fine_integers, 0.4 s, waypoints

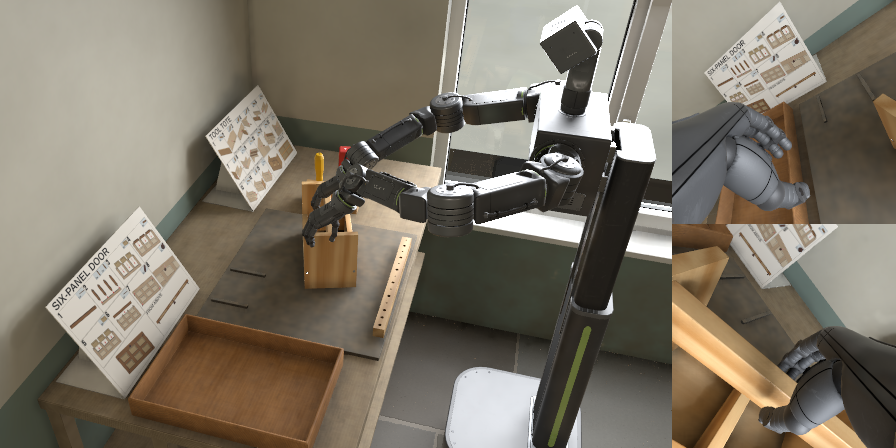R 661 34 1002, 0 0 -100, 94 34 0, 36, tips 12 15 105, 18 64 106, 4 64 106, -10 64 103, -23 66 92. L 604 286 1100, -1 0 -100, -94 -33 1, 36, tips 13 -15 104, 17 -64 105, 4 -63 105, -10 -65 102, -24 -66 92. Base. Camera 207 1597 2134, 21 -78 -58, -96 -27 2
66131,3428,100214,-18073,-25652,13,3627,1244,1487,10451,1756,6367,10555,360,6381,10551,-1028,6401,10256,-2319,6553,9177,60363,28559,110033,25580,-18110,-68,3601,1293,-1497,10440,1727,-6383,10546,354,-6332,10549,-1035,-6454,10246,-2360,-6608,9189,0,0,0

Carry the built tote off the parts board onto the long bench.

66118,3423,100127,-18077,-25656,13,2544,1244,1987,10451,1756,5767,10555,360,5781,10551,-1028,5801,10256,-2319,6053,9178,60363,28569,110030,25580,-18110,-68,3598,1283,-1512,10440,1719,-6403,10541,351,-6337,10545,-1039,-6458,10243,-2363,-6623,9188,-8,2,-1
